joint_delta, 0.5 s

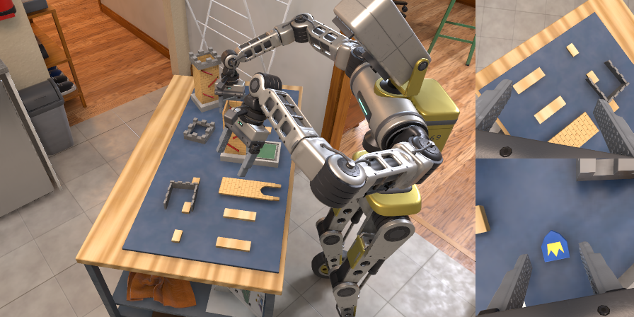R joints 94 65 -113 80 -73 66 -67, 473 -395 42, 5 20 -98, 97 -23 0, 56. L joints 111 32 -89 101 -97 101 94, 491 147 294, 40 22 -89, 47 -88 0, 95. Torso joints 480. Base. Camera 521 883 1001, -4 -72 -69, -100 7 0

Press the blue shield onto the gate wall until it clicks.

R477490499490500477500500
